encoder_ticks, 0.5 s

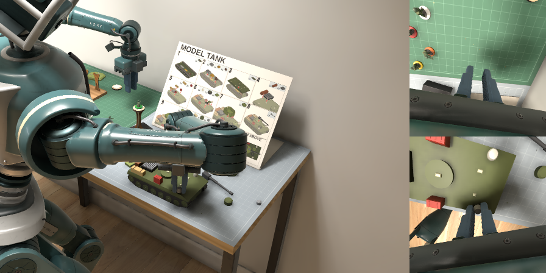R joints 102 42 -119 126 -97 67 27, 349 -150 62, 3 1 -100, 84 -55 2, 13. L joints 99 73 -109 106 -90 79 -35, 418 378 92, -1 0 -100, 92 38 -1, 18. Torso joints 372. Base. Camera -118 -1010 888, 44 71 -56, 87 -48 7
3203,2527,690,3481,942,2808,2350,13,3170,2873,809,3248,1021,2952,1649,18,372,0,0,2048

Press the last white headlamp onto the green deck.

3189,2519,682,3471,925,2803,2349,8,3170,2870,809,3245,1023,2953,1649,18,372,0,0,2048
